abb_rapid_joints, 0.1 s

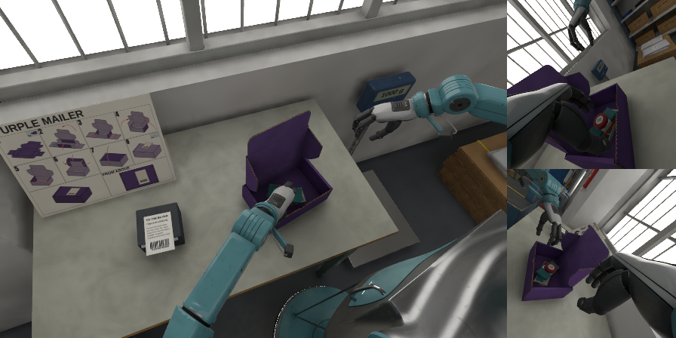R joints 55 73 -51 125 84 -45 -4, 443 -215 256, 16 19 -97, 63 74 25, 32, tips 15 23 125, 21 70 126, 4 70 125. L joints 50 50 -66 120 59 -40 5, 411 69 144, 8 -26 -96, -48 83 -27, 66, tips 15 -6 124, 21 -87 125, 4 -88 126. Torso joints 350. Base. Camera 195 343 881, 42 -31 -85, -53 -85 5
T_ROB_R: MoveAbsJ [55.2,73.1,-50.9,124.7,83.9,-45.1,-3.5], vmax, fine, tool0;
T_ROB_R: g_MoveTo 31.5;
T_ROB_R: Set_thumb [15.3,23.5,124.6];
T_ROB_R: Set_index [20.8,69.6,125.6];
T_ROB_R: Set_middle [4.3,70.4,125.3];
T_ROB_L: MoveAbsJ [49.6,49.5,-66.0,120.2,58.9,-40.2,4.8], vmax, fine, tool0;
T_ROB_L: g_MoveTo 65.9;
T_ROB_L: Set_thumb [15.2,-6.5,124.4];
T_ROB_L: Set_index [21.4,-87.1,125.5];
T_ROB_L: Set_middle [4.1,-87.7,125.6];
Set_torso [350.5];
Set_base [0.0,0.0,0.0];

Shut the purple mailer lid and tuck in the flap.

T_ROB_R: MoveAbsJ [62.0,63.9,-50.5,127.1,71.8,-55.7,15.5], vmax, fine, tool0;
T_ROB_R: g_MoveTo 25.9;
T_ROB_R: Set_thumb [15.3,29.5,123.6];
T_ROB_R: Set_index [20.8,64.6,124.6];
T_ROB_R: Set_middle [4.3,68.4,125.2];
T_ROB_L: MoveAbsJ [50.2,56.5,-68.5,116.6,84.4,-30.5,-23.5], vmax, fine, tool0;
T_ROB_L: g_MoveTo 65.5;
T_ROB_L: Set_thumb [15.2,-6.8,124.4];
T_ROB_L: Set_index [21.4,-86.9,125.5];
T_ROB_L: Set_middle [4.1,-87.5,125.6];
Set_base [0.0,-0.1,0.0];
